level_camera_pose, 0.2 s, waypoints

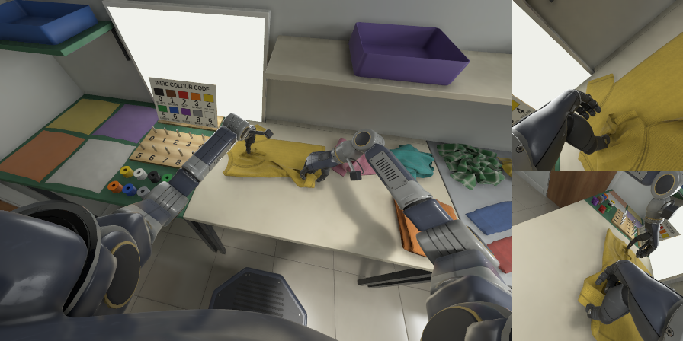R 212 606 387, 0 100 0, -98 0 20, 26, tips 16 19 124, 16 75 125, 6 44 73, -10 40 65, -21 39 59. L -26 605 555, 0 100 0, -20 0 -98, 47, tips 15 -16 124, 21 -78 125, 4 -78 125, -12 -78 122, -28 -80 109. Base. Head 11 55. Camera 1411, 0 82 57, 100 0 0
R553651347500600500402500520026t500500500i500500500m500500500r500500500l500500500 L494651389500600500480500402047t500500500i500500500m500500500r500500500l500500500 B500500500 E500500

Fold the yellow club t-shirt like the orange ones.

R553652347500600500402500520035t499494501i499507501m500500501r500500501l500500501
